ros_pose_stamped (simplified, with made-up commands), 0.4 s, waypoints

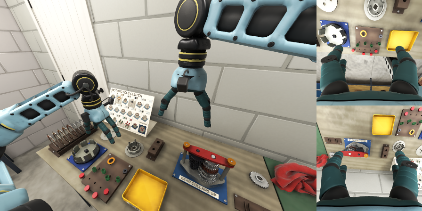R 409 71 406, 0 -1 -100, 0 100 -1, 112, tips 19 -66 131, 19 66 131, -19 66 131, -19 -66 131. L 356 384 258, 0 -1 -100, 0 -100 1, 112, tips 19 66 131, 19 -66 131, -19 -66 131, -19 66 131. Base. Head 23 30. Camera 142 43 583, 80 33 -50, 38 -92 0
right_pose: {position: {x: 0.4093, y: 0.0714, z: 0.4064}, orientation: {x: 0.000, y: -1.000, z: 0.003, w: 0.002}}
right_gripper: {position: 0.1117}
right_thumb: {thumb_x: 0.0186, thumb_y: -0.0658, thumb_z: 0.1312}
right_index: {index_x: 0.0186, index_y: 0.0657, index_z: 0.1312}
right_middle: {middle_x: -0.0186, middle_y: 0.0657, middle_z: 0.1312}
right_ring: {ring_x: -0.0186, ring_y: -0.0657, ring_z: 0.1312}
left_pose: {position: {x: 0.3563, y: 0.3839, z: 0.2578}, orientation: {x: 1.000, y: 0.000, z: -0.002, w: 0.003}}
left_gripper: {position: 0.1117}
left_thumb: {thumb_x: 0.0186, thumb_y: 0.0661, thumb_z: 0.1310}
left_index: {index_x: 0.0186, index_y: -0.0661, index_z: 0.1310}
left_middle: {middle_x: -0.0186, middle_y: -0.0661, middle_z: 0.1310}
left_ring: {ring_x: -0.0186, ring_y: 0.0661, ring_z: 0.1310}
base: {forward: 0.0000, left: 0.0000, turn_left: 0.000}
head: {pan: 0.394, tilt: 0.519}

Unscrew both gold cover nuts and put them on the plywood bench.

right_pose: {position: {x: 0.4054, y: 0.0671, z: 0.4077}, orientation: {x: 0.000, y: -1.000, z: 0.001, w: 0.000}}
left_pose: {position: {x: 0.3530, y: 0.3803, z: 0.2601}, orientation: {x: 1.000, y: 0.000, z: 0.000, w: 0.001}}
base: {forward: -0.0011, left: -0.0007, turn_left: -0.001}
